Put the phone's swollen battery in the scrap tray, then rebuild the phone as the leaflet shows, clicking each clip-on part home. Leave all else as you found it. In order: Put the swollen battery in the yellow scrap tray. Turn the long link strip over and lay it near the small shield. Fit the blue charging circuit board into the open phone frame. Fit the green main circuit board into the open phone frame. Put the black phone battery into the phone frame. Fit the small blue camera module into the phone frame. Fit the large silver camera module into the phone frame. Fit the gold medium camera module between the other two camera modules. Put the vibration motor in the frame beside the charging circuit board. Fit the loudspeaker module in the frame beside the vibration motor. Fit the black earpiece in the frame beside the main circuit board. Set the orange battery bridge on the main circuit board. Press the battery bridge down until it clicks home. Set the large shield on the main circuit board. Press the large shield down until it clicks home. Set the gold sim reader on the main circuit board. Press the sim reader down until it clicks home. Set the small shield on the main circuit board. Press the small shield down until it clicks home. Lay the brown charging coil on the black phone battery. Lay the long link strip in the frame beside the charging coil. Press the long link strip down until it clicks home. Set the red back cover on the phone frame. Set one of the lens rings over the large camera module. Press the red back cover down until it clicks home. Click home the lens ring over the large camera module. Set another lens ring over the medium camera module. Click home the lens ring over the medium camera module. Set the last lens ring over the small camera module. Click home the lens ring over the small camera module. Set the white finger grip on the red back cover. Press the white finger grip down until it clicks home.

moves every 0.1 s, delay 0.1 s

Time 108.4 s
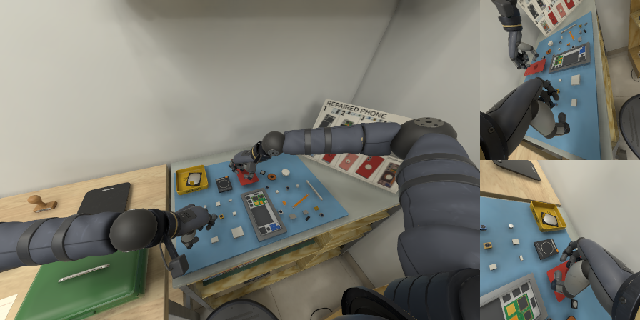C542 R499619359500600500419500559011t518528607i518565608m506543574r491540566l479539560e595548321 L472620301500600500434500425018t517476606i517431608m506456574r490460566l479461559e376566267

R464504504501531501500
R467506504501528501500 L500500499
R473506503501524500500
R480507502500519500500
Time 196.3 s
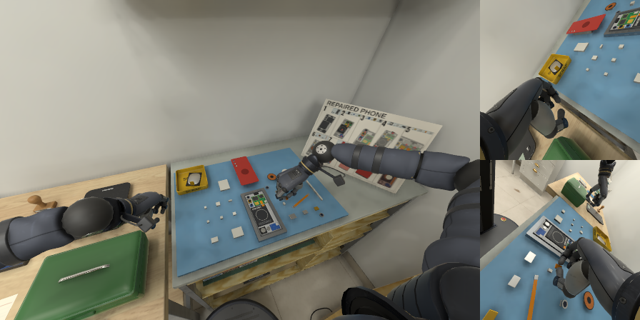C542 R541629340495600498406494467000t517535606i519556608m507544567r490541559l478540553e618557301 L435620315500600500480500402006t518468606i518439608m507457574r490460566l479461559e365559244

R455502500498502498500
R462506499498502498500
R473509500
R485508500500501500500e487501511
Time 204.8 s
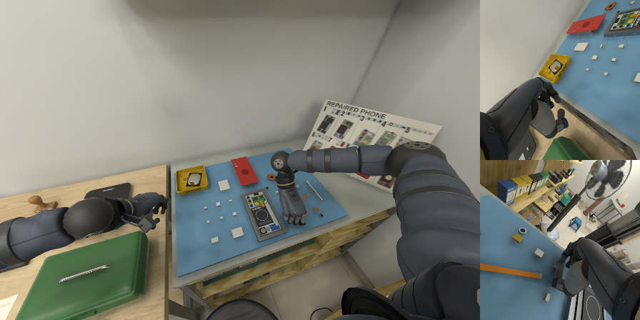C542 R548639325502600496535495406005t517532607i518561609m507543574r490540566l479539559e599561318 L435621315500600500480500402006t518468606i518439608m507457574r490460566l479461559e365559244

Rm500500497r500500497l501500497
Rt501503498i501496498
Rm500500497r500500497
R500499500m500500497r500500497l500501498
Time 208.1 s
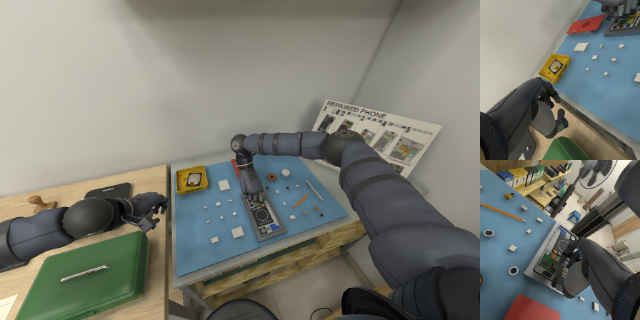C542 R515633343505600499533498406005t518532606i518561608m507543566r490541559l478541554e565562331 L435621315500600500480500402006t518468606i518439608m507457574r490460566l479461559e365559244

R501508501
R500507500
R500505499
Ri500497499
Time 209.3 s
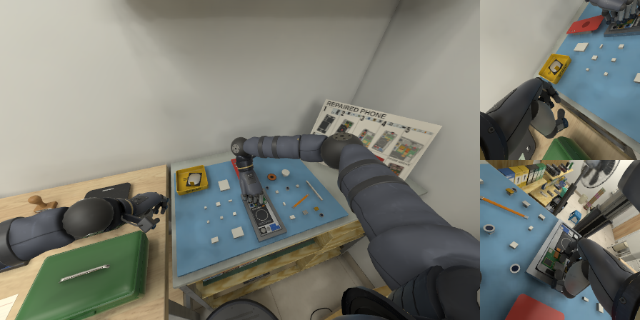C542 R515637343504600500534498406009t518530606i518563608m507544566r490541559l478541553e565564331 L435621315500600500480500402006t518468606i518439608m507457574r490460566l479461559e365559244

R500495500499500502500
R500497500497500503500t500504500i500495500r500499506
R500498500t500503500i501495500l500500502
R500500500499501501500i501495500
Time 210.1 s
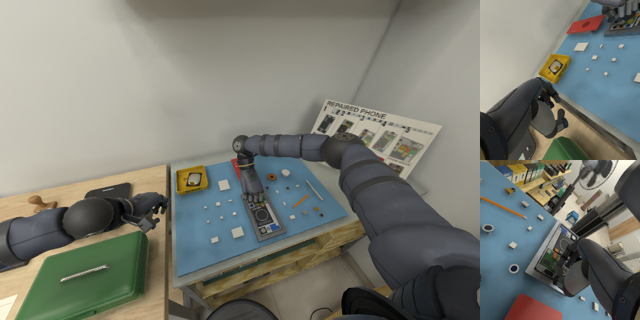C542 R514635343501600497533496406000t518537606i519552608m507543574r490540566l479539560e566564331 L435621315500600500480500402006t518468606i518439608m507457574r490460566l479461559e365559244

R500503500t500504500
R500503500t500504500
R500505500t500505500
R500508500t500502498i500497498m500500499r500500499l500500499
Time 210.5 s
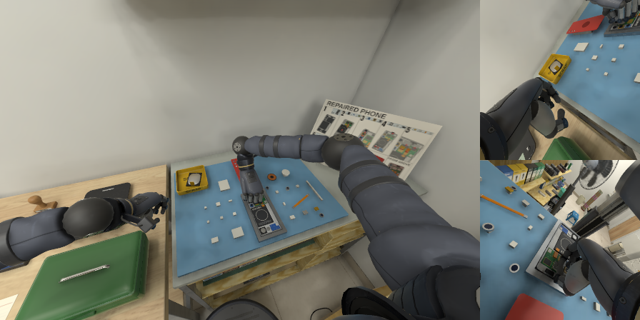C542 R514636343501600497533496406000t518539607i519551608m507543574r490540566l479539560e565564331 L435621315500600500480500402006t518468606i518439608m507457574r490460566l479461559e365559244

R500511500t501502498i501496498m500500497r500500497l501500497
R500514500
R500514500m500500497r500500497
Rm500500497r500500497l500500498
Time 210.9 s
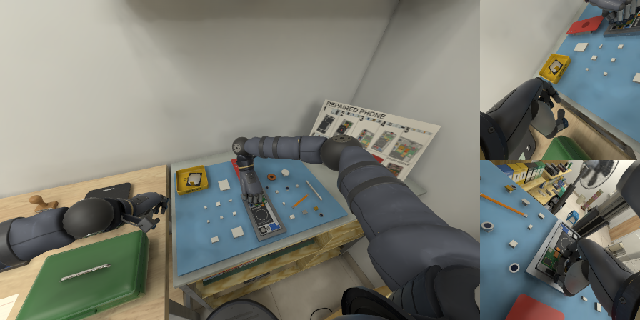C542 R514637344501600497533497406000t518540605i520551606m507543572r490540563l479539557e565565332 L435621315500600500480500402006t518468606i518439608m507457574r490460566l479461559e365559245

R501509501
R501504501m500500497l500500498e501497500
R501498501t499501501i499500501m499500500r500501500l501500500
R500492501t500497501i499506501m500500503r500500503l500500502
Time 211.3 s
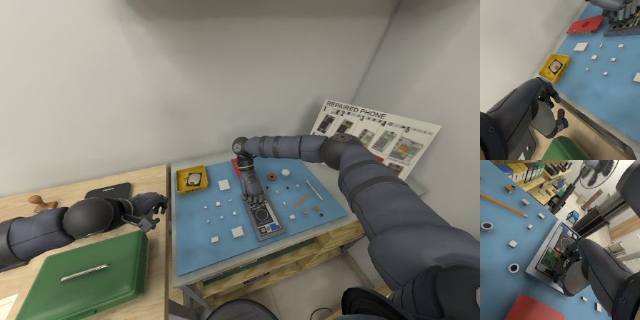C542 R514637343501600497533497406000t518539605i520551607m507543568r490540561l479539555e565564331 L435621315500600500480500402006t518468606i518439608m507457574r490460566l479461559e365559244

R499486500t500494501i499509501m500500506r500500504
R497482498i499508501r500500504
R495483498r500500502l500500502
R494487498r500500502
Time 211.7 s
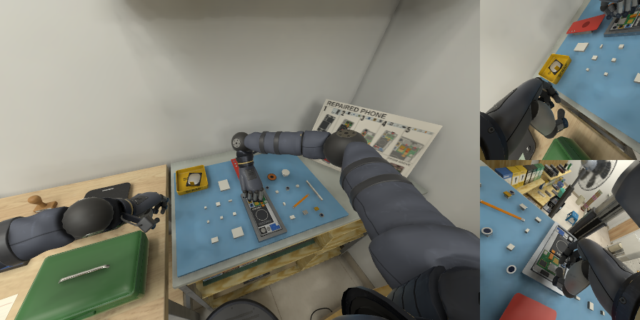C542 R514632343501600497533497406001t518535606i519559608m507543573r490540564l479539557e566562331 L435620315500600500480500402006t518468606i518439608m507457574r490460566l479461559e365559244

R495492499
R497495499l500500501
hold
hold
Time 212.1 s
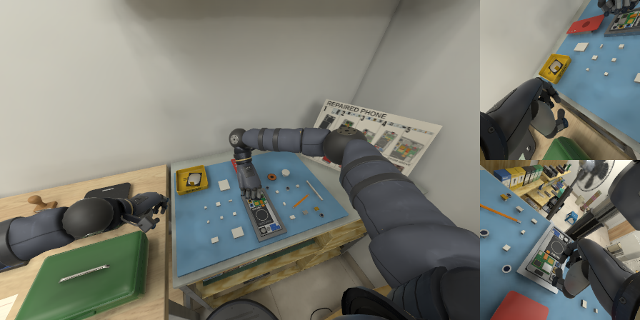C542 R512628342501600497533497406003t518533607i518560608m507543574r490540566l478539559e565560331 L435620315500600500480500402006t518468606i518439608m507457574r490460566l479461559e365559244

hold
hold
R509498499500507500500t500497500i500503500
R520495497500515500500
R532495496500522500500e543494490
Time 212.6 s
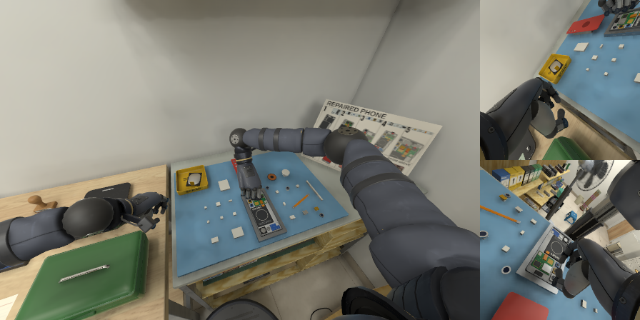C542 R512627342501600497533497406003t518533607i518560608m507543574r490540566l478539559e567560331 L435620315500600500480500402006t518468606i518439608m507457574r490460566l479461559e365559244

R540496495500527500500e551494485
R543497494499529500500e555497479
R542498494499530500500e556498473
R541499494500530500500e552497470
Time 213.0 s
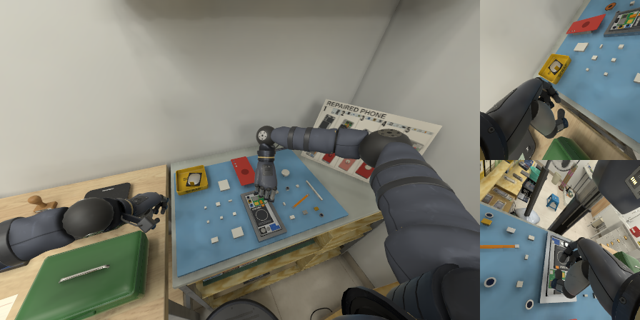C542 R528625340500600496493496400008t518530607i518563608m507543574r490540566l478539559e588558325 L435621315500600500480500402006t518468606i518439608m507457574r490460566l479461559e365559244

R542500494500530500500e549499466
R542501493499530500500e546499462
R542503493499530500500e543497459
R542504494500529500500
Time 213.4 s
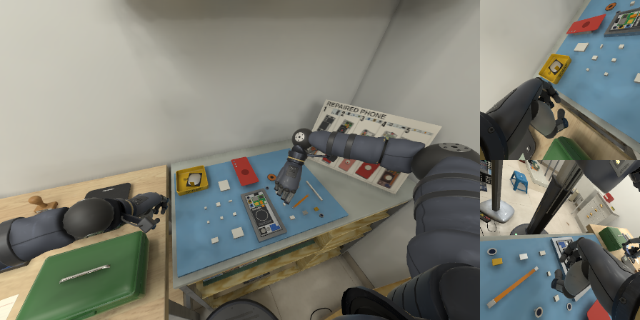C542 R544626338499600497454496411008t518530607i518563608m507543574r490540566l478539559e610558310 L435621315500600500480500402006t518468606i518439608m507457574r490460566l479461559e365559244

R541504495500529500500
R538505494500527500500
R533506494500524500500
R526507496500519500500
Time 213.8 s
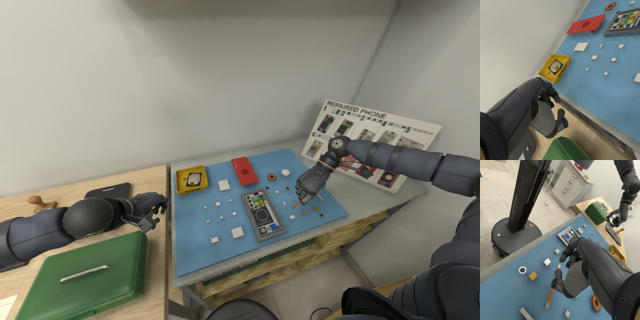C542 R562627335497600497421496439008t518530607i518563608m507543574r490540566l478539559e624556292 L435621315500600500480500402006t518468606i518439608m507457574r490460566l479461559e365559244

R518507498500514500500
R510506499500509500500
R505504499500504500500
R502502500
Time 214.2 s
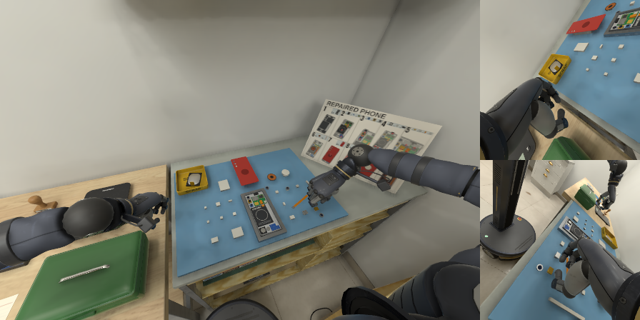C542 R572630334496600498407496463008t518530607i518563608m507543574r490540566l478539559e629556283 L435621315500600500480500402006t518468606i518439608m507457574r490460566l479461559e365559244

R500501500500500500500
hold
hold
R500506500500503501500
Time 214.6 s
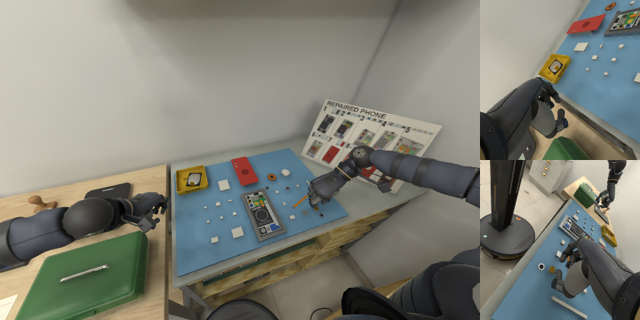C542 R573631334496600498407496464008t518530607i518563608m507543574r490540566l478539559e629556282 L435621315500600500480500402006t518468606i518439608m507457574r490460566l479461559e365559244

R500513500500505501500
R501516500500504500500
R500514500
R499510500
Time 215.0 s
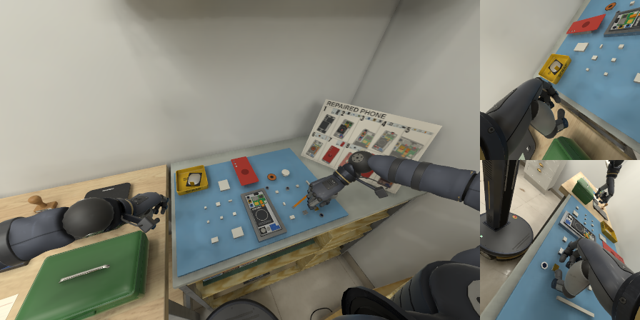C542 R573636334496600498405495469008t518530607i518563608m507543574r490540566l478539559e629556283 L435621315500600500480500402006t518468606i518439608m507457574r490460566l479461559e365559244

R499506500
R500503500
hold
hold
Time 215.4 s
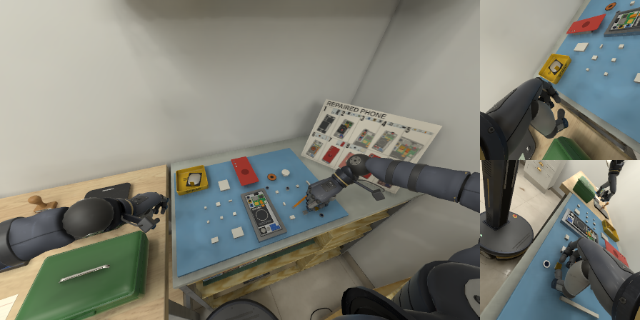C542 R573639334496600498405495469008t518530607i518563608m507543574r490540566l478539559e629557284 L435621315500600500480500402006t518468606i518439608m507457574r490460566l479461559e365559244

Rt500504500i500495500
Rt500505500
Ri500495500
Rt500499499i500499499
Rt500501498i501497498m500500499r500501498l501500499
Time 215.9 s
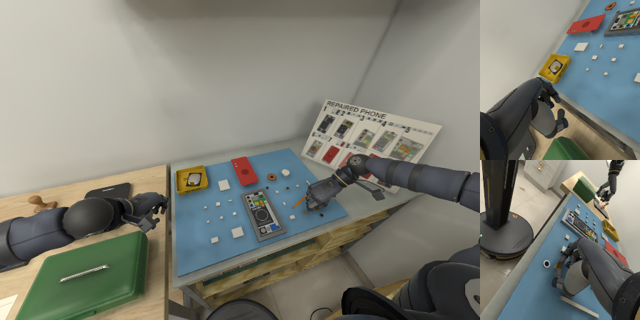C542 R573638334496600498405495469004t518533607i518560609m507543574r490540566l478539559e629557284 L435621315500600500480500402006t518468606i518439608m507457574r490460566l479461559e365559244

Rt500502498m500500497r500500497l501501497
Ri500497499
Rt500503499m500500497r500500497
Rm500500497r500500497l500500498
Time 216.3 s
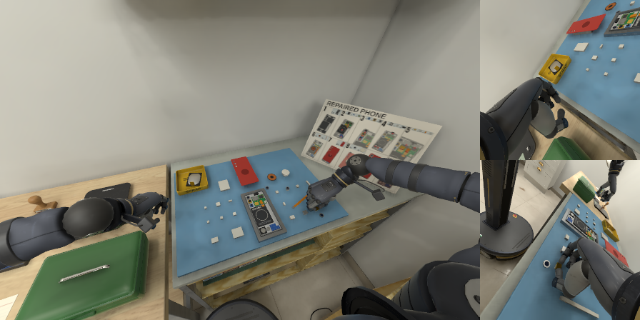C542 R573638334496600498405495469004t518533606i519559608m507543572r490540564l479539557e629557284 L435621315500600500480500402006t518468606i518439608m507457574r490460566l479461559e365559244

R500497500i501496498m500500497l500500498
R500493500m500500497r500501498
R500488500
R501486500m500501498r499501498l500501499
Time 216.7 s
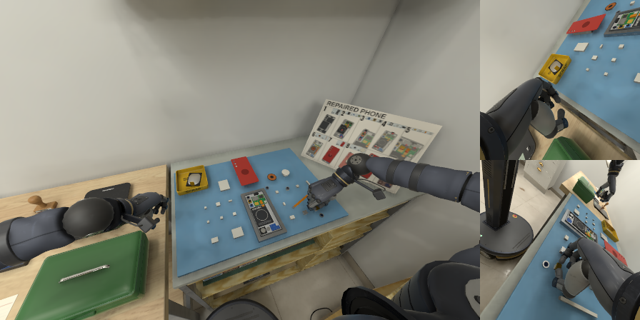C542 R573637334496600498405495469004t518533607i518559608m507543568r490540561l479540555e629557283 L435621315500600500480500402006t518468606i518439608m507457574r490460566l479461559e365559244

R501487500
R501489500
R500492500
R500495500
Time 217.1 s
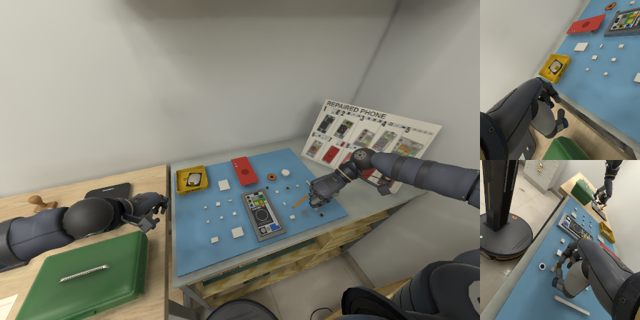C542 R573632334496600498405495469004t518533607i518559608m507544566r490541559l478541554e630556281 L435621315500600500480500402006t518468606i518439608m507457574r490460566l479461559e365559244

R500497500
hold
hold
hold
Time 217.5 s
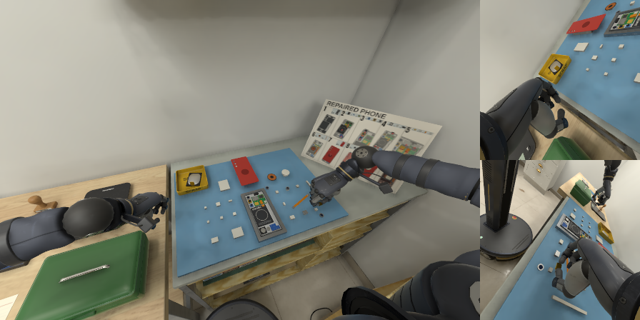C542 R573630334496600498405495469004t518533607i518559608m507544566r490541559l478541554e630556281 L435621315500600500480500402006t518468606i518439608m507457574r490460566l479461559e365559244

R487498501
R473495502
R458495504499500499500
R449496505e487500528
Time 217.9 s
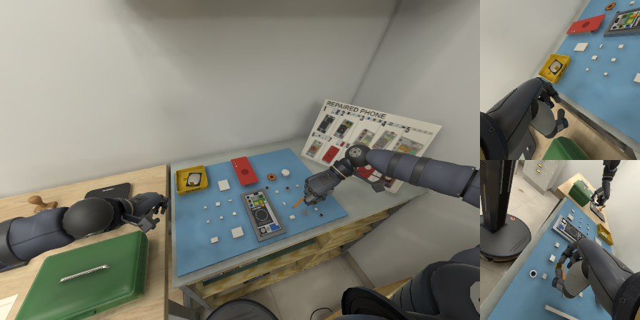C542 R568629334496600498405495469004t518533607i518559608m507544566r490541559l478541554e629556283 L435621315500600500480500402006t518468606i518439608m507457574r490460566l479461559e365559244

R444498505500501499500
R444499505500501499500
R444502504499501499500
R445503505e471504536
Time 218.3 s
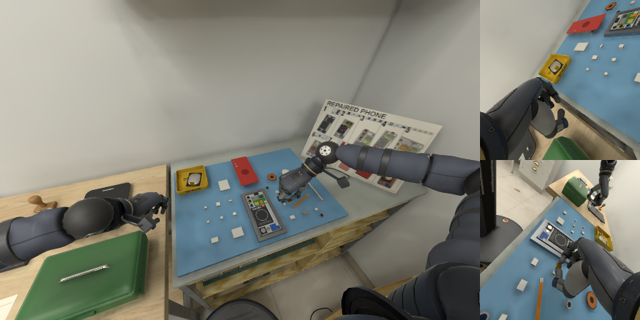C542 R542628337498600497405497469004t518533607i518559608m507544566r490541559l478541554e621557297 L435621315500600500480500402006t518468606i518439608m507457574r490460566l479461559e365559244

R449505504e469502534
R455506504500500499500
R466507503
R476507502500501500500
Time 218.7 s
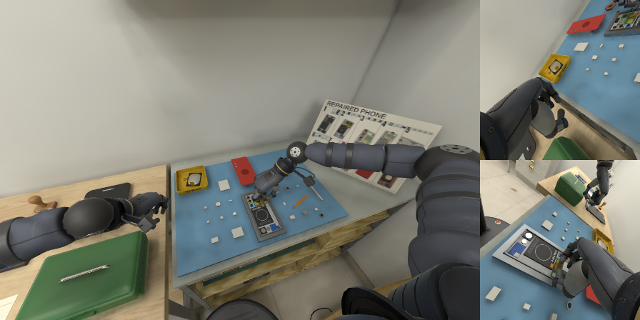C542 R523630338499600496405498470004t518533607i518559608m507544566r490541559l478541554e609558311 L435621315500600500480500402006t518468606i518439608m507457574r490460566l479461559e365559244

R486506501
R493504500
hold
R500501500
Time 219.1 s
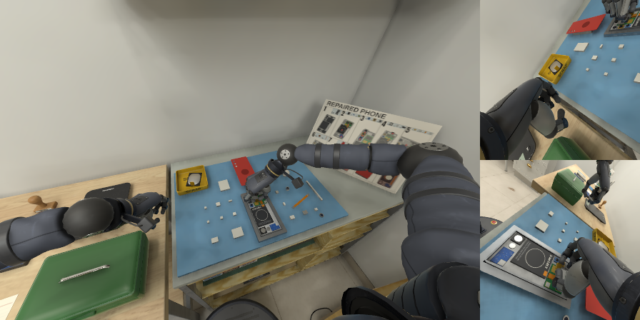C542 R515633339500600495404498471004t518533607i518559608m507544566r490541559l478541554e603560315 L435621315500600500480500402006t518468606i518439608m507457574r490460566l479461559e365559244

hold
hold
R501503500500499500500
R501507500
R501508500500499500500
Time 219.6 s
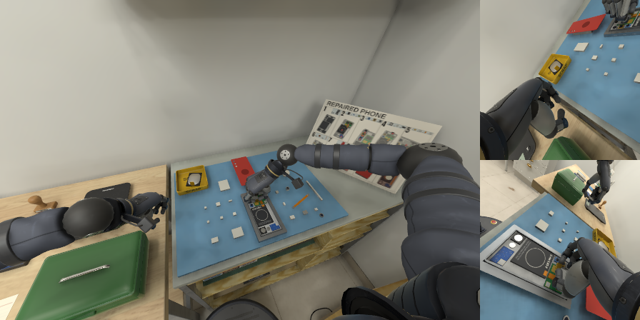C542 R515634339499600496405498470004t518533607i518559608m507544566r490541559l478541554e603560315 L435621315500600500480500402006t518468606i518439608m507457574r490460566l479461559e365559244

R500506500
R500504500
Ri500498499
R500501500t500501500i500499500
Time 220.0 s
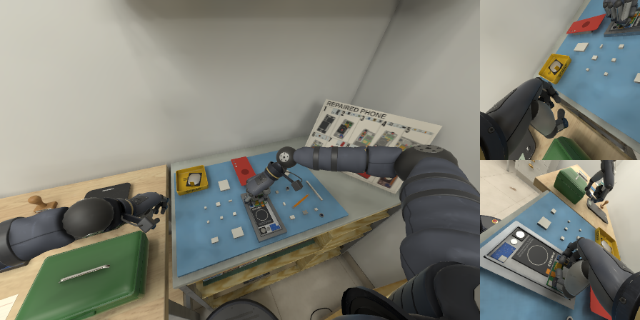C542 R516637339499600496405498469004t518533607i518559608m507544566r490541559l478541554e602562316 L435621315500600500480500402006t518468606i518439608m507457574r490460566l479461559e365559244

Rt500499500i500501500
Rt500497500i500502500
hold
Ri500502500
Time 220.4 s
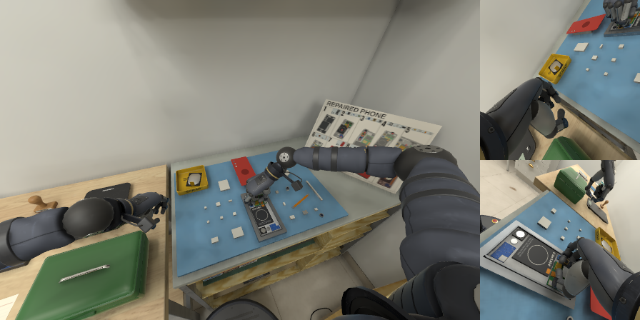C542 R516637339500600496405498469005t518532606i518560608m507544566r490541559l478541554e602562316 L435621315500600500480500402006t518468606i518439608m507457574r490460566l479461559e365559244

hold
R500498499
R500496499t500503501i500496500m500499508r500499507l501498506
R500495500502500502500t500505500i500495500
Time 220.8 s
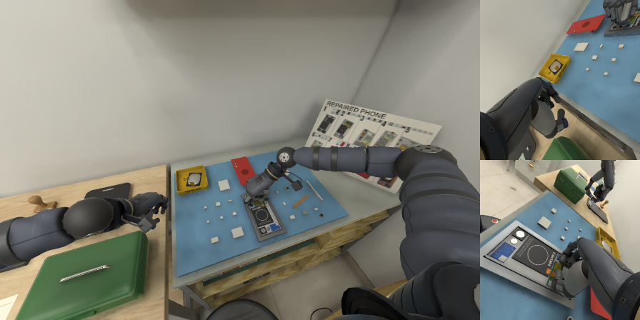C542 R516637339500600496405498469008t518530606i518562608m507544566r490541559l478541554e602562316 L435621315500600500480500402006t518468606i518439608m507457574r490460566l479461559e365559244

R500496500503500503500i500495500
R501499500502500502500t500504500i501495500
Ri501495500
R500501500t500502500i501495500
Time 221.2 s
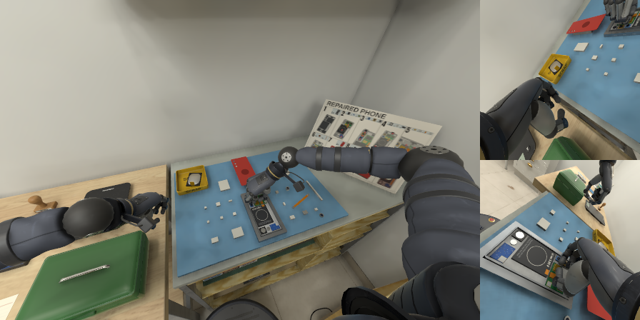C542 R516635339497600498405497469000t518535606i518557608m507543574r490540566l479539559e604562314 L435621315500600500480500402006t518468606i518439608m507457574r490460566l479461559e365559244

R500502500t500502500
R500503500t500503500
R500503500t500504500
R500505500t500505499
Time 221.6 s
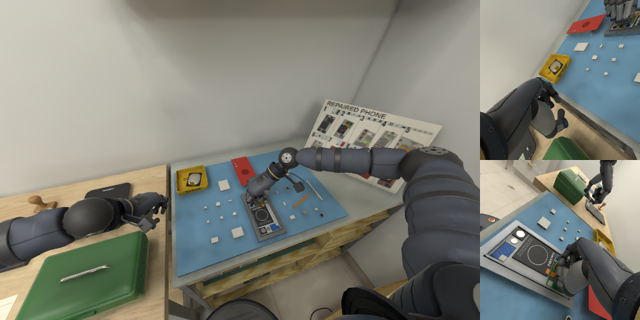C542 R516636339497600498405496469000t518538607i520552608m507543574r490540566l479539560e604562314 L435621315500600500480500402006t518468606i518439608m507457574r490460566l479461559e365559244

R500508500t500501499i500498499
R500511500t500502498i500496498m500500498r500500498l500501498
R501514500m500500497r500500497l500500497
R501514501m500500497
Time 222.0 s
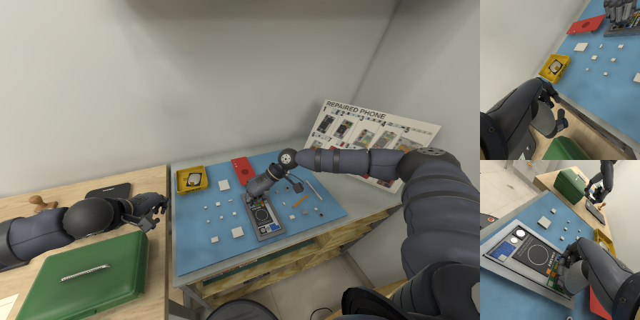C542 R515637339496600499405496469000t518539606i520551607m507543574r490540566l479539560e604563315 L435621315500600500480500402006t518468606i518439608m507457574r490460566l479461559e365559245

R502513501m500500497r500500497l501500497e499500501
R502509501
R502504501i500498501m500500498r500500498
R502498501t501501501i500501501r500501500l501500500
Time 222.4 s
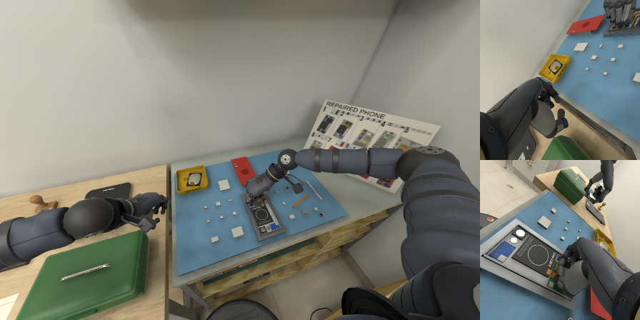C542 R515637340496600499405496469000t517539604i520550605m507544570r490540562l479539556e603562316 L435621315500600500480500402006t518468606i518439608m507457574r490460566l479461559e365559245

R502492501t500497501i499507501m499500502r500500502l500500502
R501485502t500495501i499510501m499499504r500500504l500500504
R499482502t500495501r500500504
R498484504i499505501m500500502r500500502
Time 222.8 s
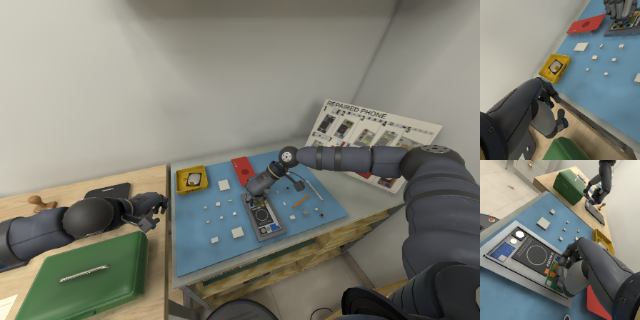C542 R516634339497600498405496469000t518537606i519556607m506543571r490540563l479539557e604561314 L435621315500600500480500402006t518468606i518439608m507457574r490460566l479461559e365559244

R497487506m500501502r500500501l500500501
R498491505
R499495503
hold
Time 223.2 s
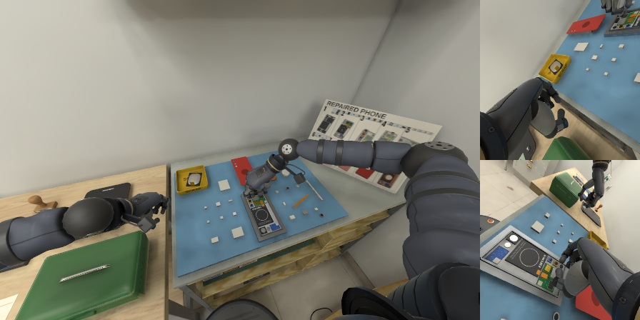C542 R515628341497600498405496469003t518534606i518561608m506543574r490540566l479539559e604559315 L435621315500600500480500402006t518468606i518439608m507457574r490460566l479461559e365559244

R500499500
hold
hold
R507498498500507500500t500498500i500501500
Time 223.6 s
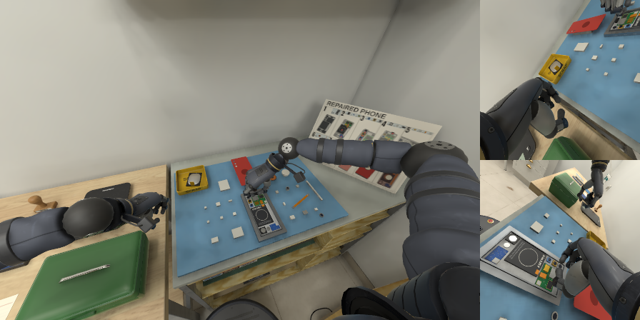C542 R515628342497600498405496469004t518534606i518561608m506544574r490540566l478539559e604559315 L435621315500600500480500402006t518468606i518439608m507457574r490460566l479461559e365559244

R516496496500515500500
R525495493501522500500i500501500e529490474
R530496491500527500500e533489467
R532497490500529501500e533492462
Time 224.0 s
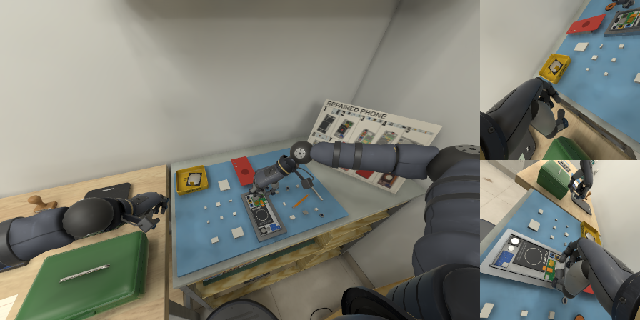C542 R523626340497600500400497494006t518532606i518562608m506544574r490540566l479539559e612556308 L435621315500600500480500402006t518468606i518439608m507457574r490460566l479461559e365559244

R532499491500529500500
R532500491500530500500
R532501491500530500500
R532501491500530500500
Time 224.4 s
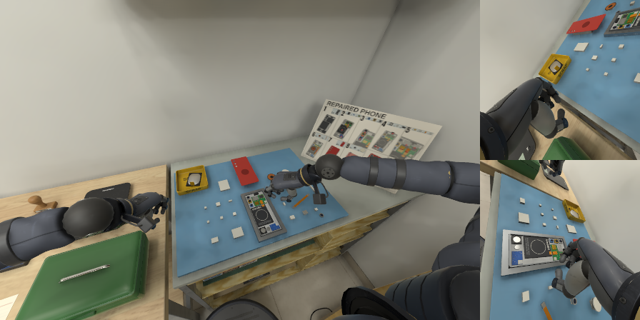C542 R537626336496600502407496537006t518532606i518562608m506544574r490540566l479539559e625554291 L435621315500600500480500402006t518468606i518439608m507457574r490460566l479461559e365559244

R532502491500530500500
R532503491500530500500
R531504492500529500500
R529505493500527500500
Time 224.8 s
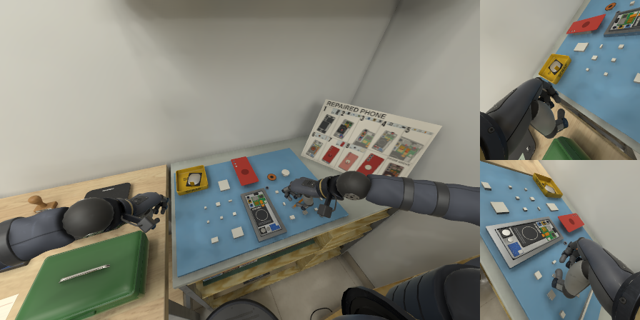C542 R550627332497600503432496574006t518532606i518562608m506544574r490540566l479539559e632555274 L435621315500600500480500402006t518468606i518439608m507457574r490460566l479461559e365559244

R525507493500525500500
R519507495500520500500
R513506497500514499500
R508506498500509499500
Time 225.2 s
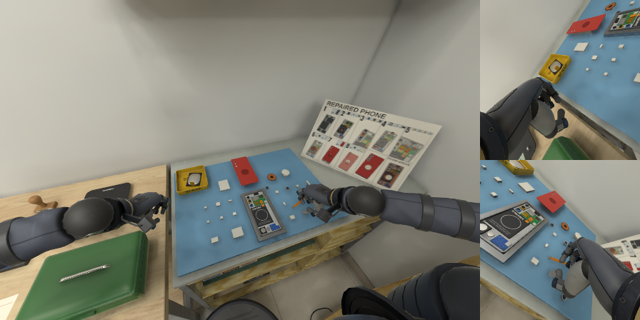C542 R560629330498600504460495592006t518532606i518562608m506544574r490540566l479539559e635554265 L435621315500600500480500402006t518468606i518439608m507457574r490460566l479461559e365559244

R504504499500505500500
hold
hold
hold
R500507500500502500500
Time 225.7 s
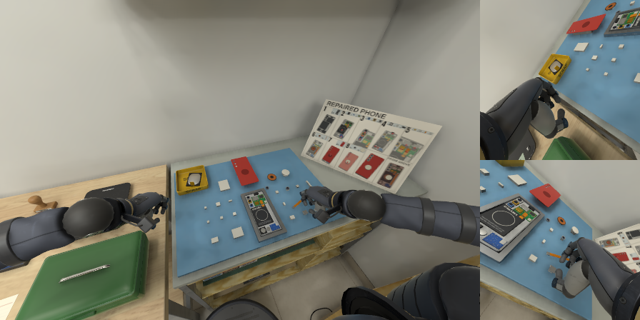C542 R562631329498600504466496594006t518532606i518562608m506544574r490540566l479539559e635554264 L435621315500600500480500402006t518468606i518439608m507457574r490460566l479461559e365559244

R501514501501505500500
R501516502
R500514501
R500510500
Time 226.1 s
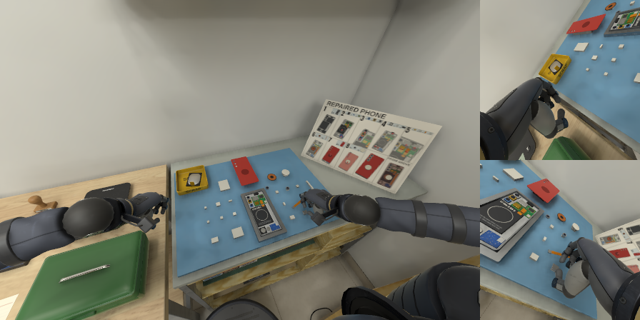C542 R562635330499600505471495595006t518532606i518562608m506544574r490540566l479539559e634555267 L435621315500600500480500402006t518468606i518439608m507457574r490460566l479461559e365559244

R500506500
hold
R500501500
hold
